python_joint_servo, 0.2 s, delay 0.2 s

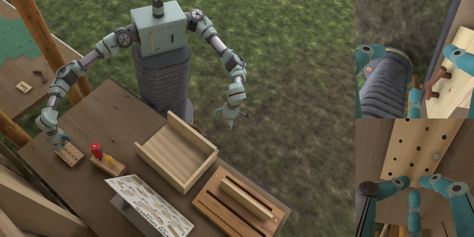R joints 30 72 -21 59 100 -102 76, 387 -722 838, 6 -10 -99, 39 -92 11, 17, tips 0 -16 147, 14 8 147, -14 8 147. L joints 77 19 -54 65 120 -143 -105, 622 175 963, 2 0 -100, 95 -31 2, 90, tips 0 53 146, 46 -26 147, -46 -26 147. Torso joints 353. Base. Camera 1175 -347 2141, -48 20 -86, 36 93 2
right.servo_j([0.515, 1.258, -0.362, 1.030, 1.740, -1.783, 1.320])
right.gripper.move(0.017)
right.move_thumb(0.000, -0.016, 0.147)
right.move_index(0.014, 0.008, 0.147)
right.move_middle(-0.014, 0.008, 0.147)
left.servo_j([1.335, 0.338, -0.944, 1.142, 2.091, -2.503, -1.831])
left.gripper.move(0.090)
left.move_thumb(0.000, 0.053, 0.146)
left.move_index(0.046, -0.026, 0.147)
left.move_middle(-0.046, -0.026, 0.147)
torso.move(0.353)
base.move(0.000, 0.000, 0.000)

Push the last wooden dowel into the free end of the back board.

right.servo_j([0.511, 1.253, -0.352, 0.976, 1.637, -1.693, 1.204])
right.move_thumb(0.000, -0.017, 0.147)
right.move_index(0.014, 0.009, 0.147)
left.move_thumb(0.000, 0.053, 0.147)
